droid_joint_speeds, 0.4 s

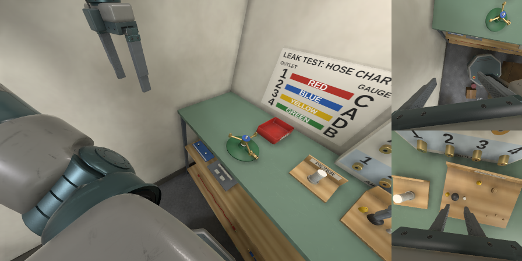R joints 91 59 -83 119 -86 96 -101, 512 -311 68, 0 0 -100, -30 -95 0, 45. L joints 27 125 4 123 135 -98 29, 289 448 327, 0 0 -100, 0 -100 0, 128. Torso joints 585. Base. Camera 116 53 494, 55 46 -70, 64 -77 0

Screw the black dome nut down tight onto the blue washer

[-0.01, -0.02, 0.01, -0.04, -0.01, 0.01, -0.33, 0.65, 0.00, 0.00, 0.00, 0.00, 0.00, 0.00, 0.00, 0.00, 0.000, 0.000, 0.000, 0.000]
